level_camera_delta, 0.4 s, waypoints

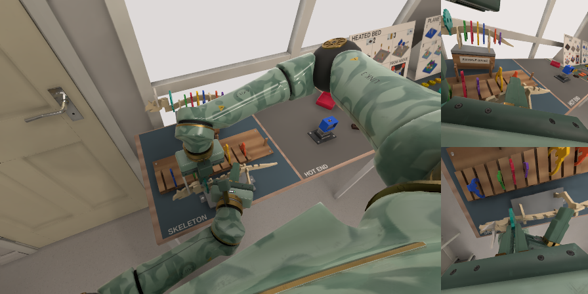R -49 499 284, 0 100 1, 92 -1 39, 5. L 48 522 330, 17 15 97, 98 0 -17, 0. Base. Head -28 52. Camera 643, 0 79 62, 100 0 0

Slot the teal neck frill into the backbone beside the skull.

R501513500500500500495 L500507499498500500500 B500500500
